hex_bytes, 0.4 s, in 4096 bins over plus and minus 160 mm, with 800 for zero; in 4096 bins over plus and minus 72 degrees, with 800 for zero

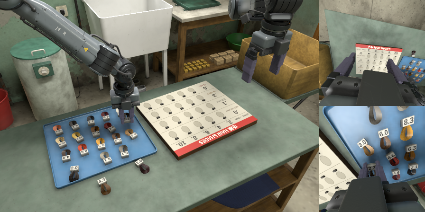R -113 623 702, 0 100 0, -98 0 -22, 23. L 293 379 629, 0 100 0, -90 0 -45, 94. Base. Camera 1461, 1 62 78, 100 -1 0

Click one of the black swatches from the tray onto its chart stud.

74C45564C802802783FF7800800800800800800000800800800
